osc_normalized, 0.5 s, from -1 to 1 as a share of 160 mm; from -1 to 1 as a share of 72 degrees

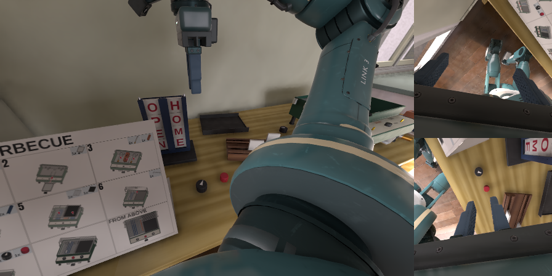R 310 -291 1106, -1 0 -100, 80 -60 -1, 26. L 309 289 1109, 0 0 -100, 0 -100 0, 110. Base. Head -50 36. Camera 86 -66 1192, 52 -62 -59, -77 -64 0

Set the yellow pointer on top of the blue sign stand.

[0.001, 0.003, -0.003, 0.002, -0.005, 0.000, 0.54, 0.000, 0.000, 0.000, 0.000, 0.000, 0.000, -1.00, -0.094, -0.338, -0.079, 0.000, 0.000]
